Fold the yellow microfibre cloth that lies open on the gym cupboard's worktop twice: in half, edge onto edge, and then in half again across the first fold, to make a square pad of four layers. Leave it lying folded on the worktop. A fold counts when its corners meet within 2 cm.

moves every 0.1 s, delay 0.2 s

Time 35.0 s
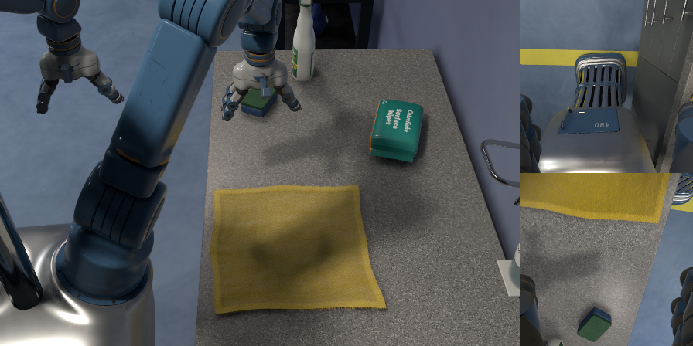C545 R502707505500600500401500490115t500428616i515570617m485570617e484611443 L412694497500600500599500510115t500572616i515429617m485429617e371606441

hold
R503501494500502500500t500505500i500494500m500494500
R509503485501506500500t500511500i500488500m500488500
R514505476501510500500t500511500
R517506470501513500500t500510499i500490499m500490499
R519507467501515500500t500510499i500490499m500490499
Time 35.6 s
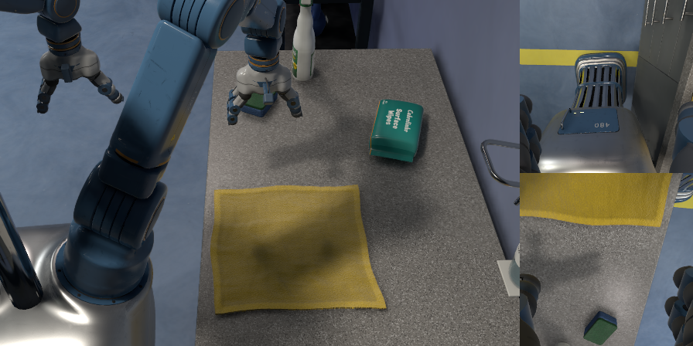C545 R506708499500600501400500498101t500437617i515561618m485561618e484610439 L412694497500600500599500510115t500572616i515429617m485429617e371606441

R520508466501517501500t500511500i500489500m500489500
R520508467501519501500t500511500i500488500m500488500
R520508467501520500500t500512500i500488500m500488500
R519509466501521501500t500511500i500488500m500488500
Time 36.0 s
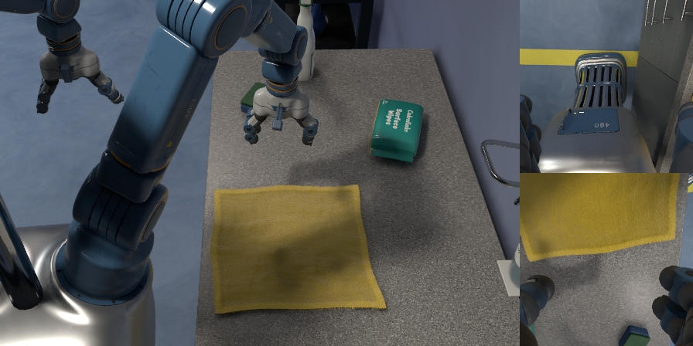C545 R513711486499600502402499521082t500447616i515551617m485551617e485608433 L412694497500600500599500510115t500572616i515429617m485429617e371606441

R519509466502522501500t500511500i500488500m500488500
R520509467502522501500t500512500i500488500m500488500
R520509467501523501500t500504499i500497499m500497499
R520510467501523501500t500512497i500490498m500490498
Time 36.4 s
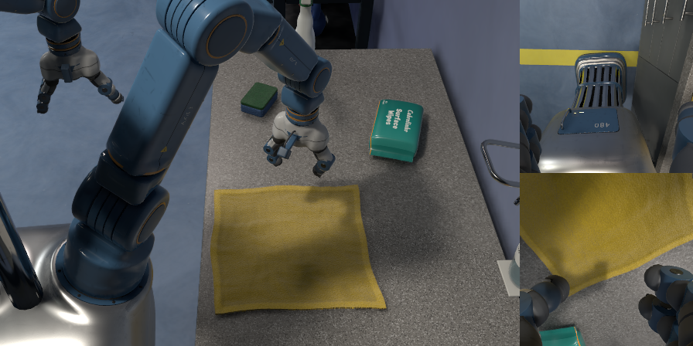C545 R522716471499600505414497551057t500459616i515539618m485539618e485608428 L412694497500600500599500510115t500572616i515429617m485429617e371606441

R519511467502522501500t500504500i500497500m500497500
R519512467502522502500t500508498i500494499m500494499
R519512467501522502500t500514494i500488496m500488496
R519512468501521502500t500499501i500500501m500500501
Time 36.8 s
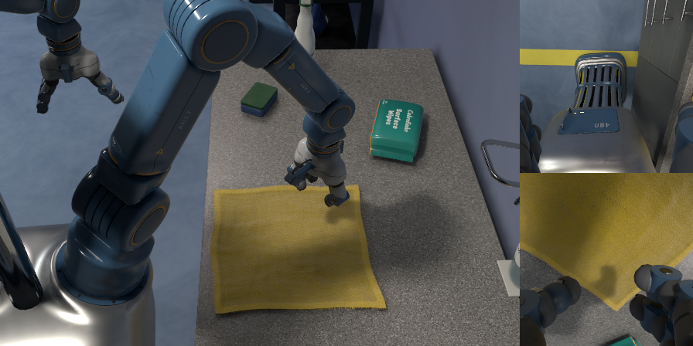C545 R532721455499600508441493581041t500468615i515531617m485531617e488609426 L412694497500600500599500510115t500572616i515429617m485429617e371606441

R519513468501520502500i500503501
R519515468501519502500m500506502
R518516468501518502500
R518517469501516501500
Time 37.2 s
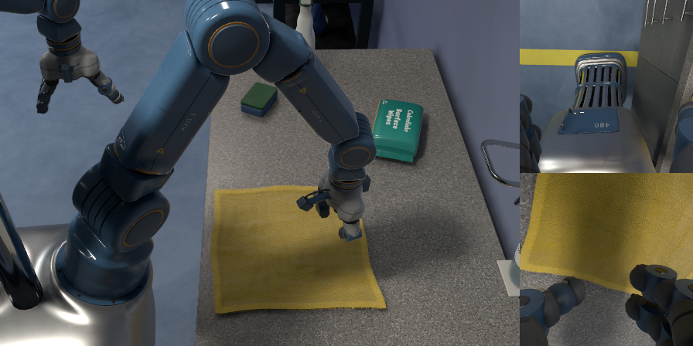C545 R541727441499599510470490595038t500469615i515530617m485530617e494612428 L412694497500600500599500510115t500572616i515429617m485429617e371606441

R518518470501515501500
R516519472501511501500
R515520475500506501500
R512519479500502500500
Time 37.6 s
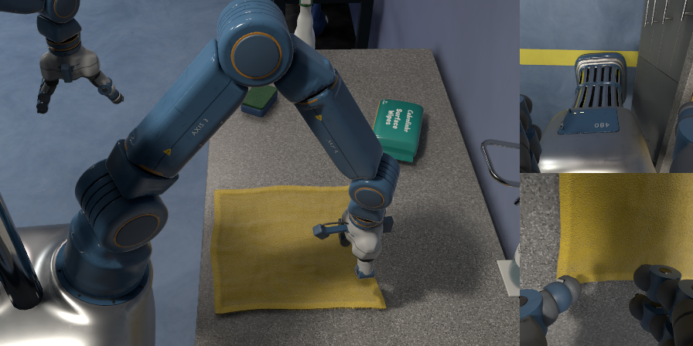C545 R549735427499599512491488599042t500467616i515531617m485532617e503620429 L412694497500600500599500510115t500572616i515429617m485429617e371606441

R509517484
R505511491
R502504496
hold
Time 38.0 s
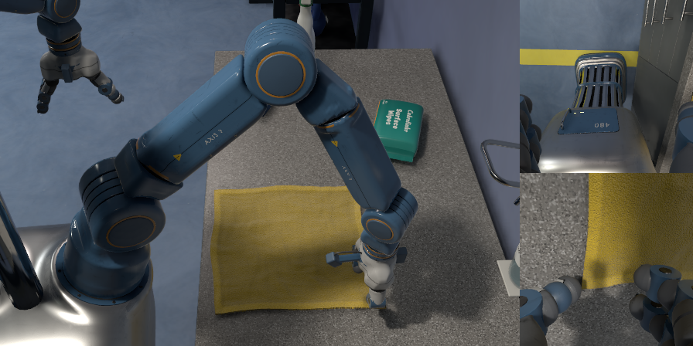C545 R553742420499599512493488599042t500467616i515531617m485532617e509625428 L413694497500600500599500510115t500572616i515429617m485429617e371606441

hold
R500501500500501500500
R500510501500503500500
R501519501500506500500
R501521500500505500500
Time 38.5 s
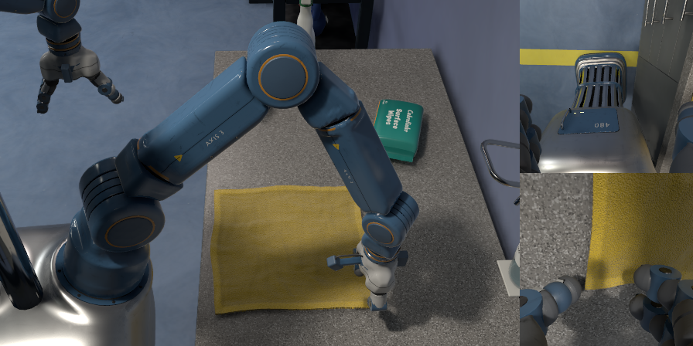C545 R553743420499599512494488599042t500467616i515531617m485532617e510627428 L412694497500600500599500510115t500572616i515429617m485429617e371606441

R501518500500503500500
R500513500500502500500
R500509500
R500505500
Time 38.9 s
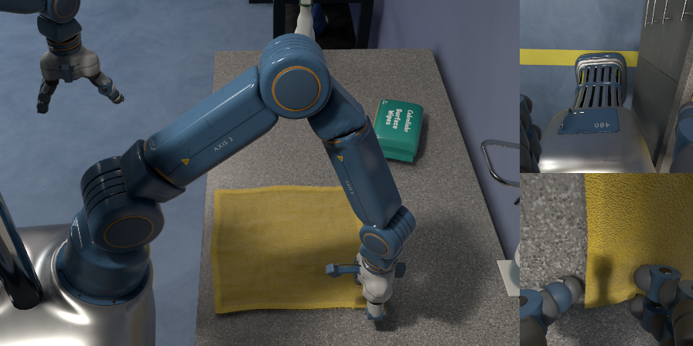C545 R554751420500599512501488599042t500467616i515531617m485532617e515632429 L413694497500600500599500510115t500572616i515429617m485429617e371606441

R500505501
hold
Rt500497501
R500504502t500501501i500498500m500497500
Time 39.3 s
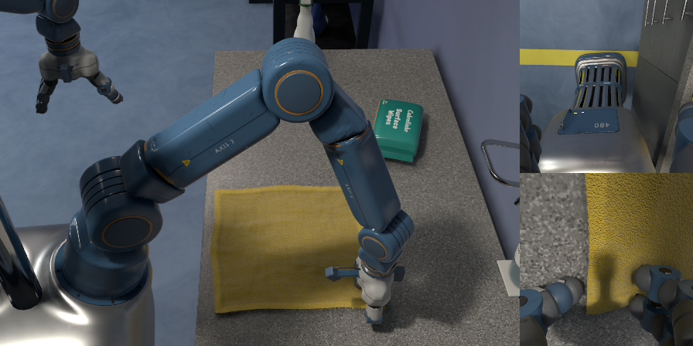C545 R553753420500599511502489599040t500469615i515531617m485532617e516633429 L412694497500600500599500510115t500572616i515429617m485429617e371606441

R500504504t500507501i500492500m500492500
R500503506t500510501i500489500m500488500
R500503508t500511500i500489500m500488500
R500503507t500512500i500488500m500487500
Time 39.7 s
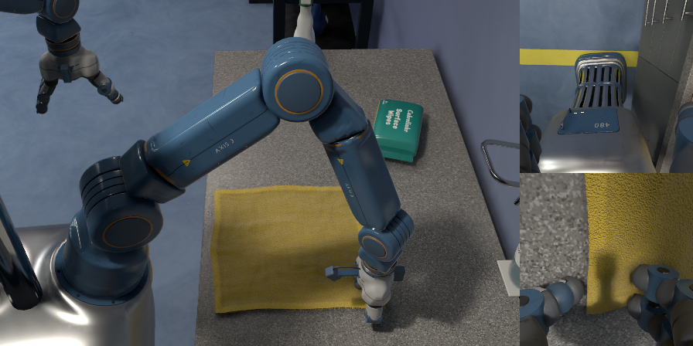C545 R553753421500599511502489599032t500473616i515527617m485527618e516633429 L412694496500600500599500510115t500572616i515429617m485429617e371606441

R500503507t500502499i500498499m500498499
R500503506t500506497i500495497m500494497
R500503506t500509495i500492496m500491495
R500502506t500510495i500491496
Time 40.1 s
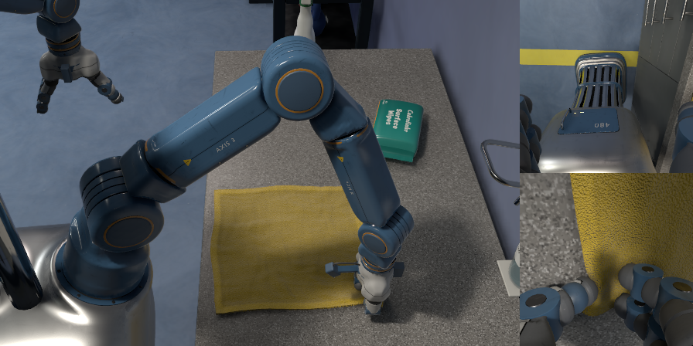C545 R554753423500599512501488599015t500481615i515519617m485518617e516634430 L412694497500600500599500510115t500572616i515429617m485429617e371606441

R500501505i500493498
R500501504t500504499
R500500503
R500500502
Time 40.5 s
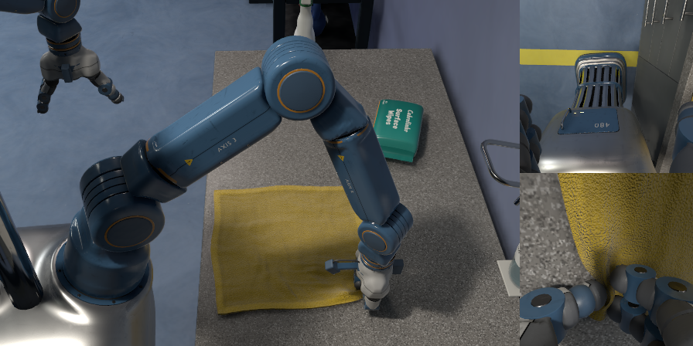C545 R554754425500599512501488599000t500489611i515511614m485511614e516634431 L412694497500600500599500510115t500572616i515429617m485429617e371606441

Rt500503499
R499500501i500498499m500497499
hold
hold
